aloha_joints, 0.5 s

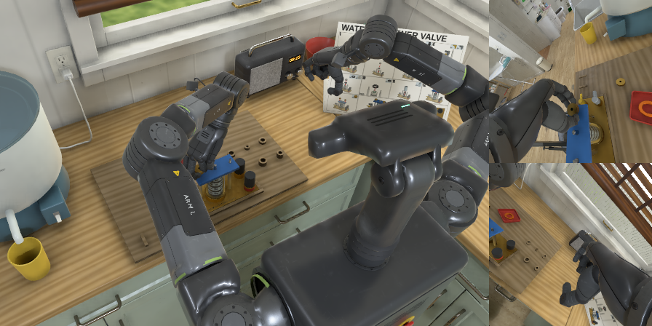R joints 99 67 -73 112 -98 80 -147, 458 -292 304, 0 1 -100, 98 21 0, 31, tips 16 15 107, 16 78 108, 6 44 74, -10 40 66, -21 39 60. L joints 104 -1 -114 65 -70 111 -6, 469 54 162, 1 0 -100, 42 -91 0, 21, tips 15 -29 124, 24 -65 125, 6 -64 125, -10 -42 56, -22 -42 51. Torso joints 357. Base. Camera -178 337 994, 55 -36 -75, -50 -87 5
[1.822, -0.017, -1.995, 1.131, -1.221, 1.942, -0.097, 0.21, 0.015, -0.029, 0.124, 0.024, -0.065, 0.125, 0.006, -0.064, 0.125, -0.010, -0.042, 0.056, -0.022, -0.042, 0.051, 1.724, 1.177, -1.276, 1.948, -1.706, 1.402, -2.565, 0.32, 0.016, 0.015, 0.107, 0.016, 0.078, 0.108, 0.006, 0.044, 0.074, -0.010, 0.040, 0.066, -0.021, 0.039, 0.060, 0.357, 0.000, 0.000, 0.000]

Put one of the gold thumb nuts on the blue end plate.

[1.822, -0.015, -1.994, 1.140, -1.219, 1.939, -0.087, 0.06, 0.015, -0.042, 0.120, 0.023, -0.059, 0.123, 0.006, -0.056, 0.122, -0.011, -0.042, 0.056, -0.021, -0.042, 0.051, 1.724, 1.178, -1.276, 1.949, -1.706, 1.402, -2.565, 0.32, 0.016, 0.016, 0.107, 0.016, 0.078, 0.108, 0.006, 0.044, 0.074, -0.010, 0.040, 0.065, -0.021, 0.039, 0.060, 0.357, 0.000, 0.000, 0.000]
